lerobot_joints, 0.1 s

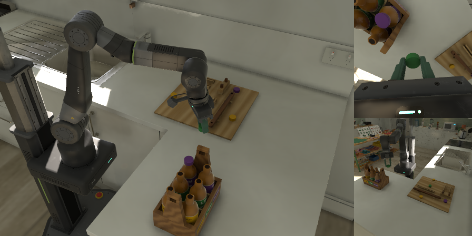R joints -14 25 70 5 76 -27, 585 86 1159, 14 12 -98, -65 76 0, 32. Torso joints 476. Camera 827 -724 1924, -29 70 -65, 92 39 0
{"j1.pos": -14.3, "j2.pos": 25.4, "j3.pos": 69.7, "j4.pos": 4.9, "j5.pos": 75.7, "j6.pos": -27.3, "grip.pos": 29, "t1.pos": 475.6}

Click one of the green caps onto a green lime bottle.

{"j1.pos": -8.6, "j2.pos": 23.9, "j3.pos": 69.6, "j4.pos": 5.4, "j5.pos": 77.9, "j6.pos": -32.9, "grip.pos": 20, "t1.pos": 475.6}
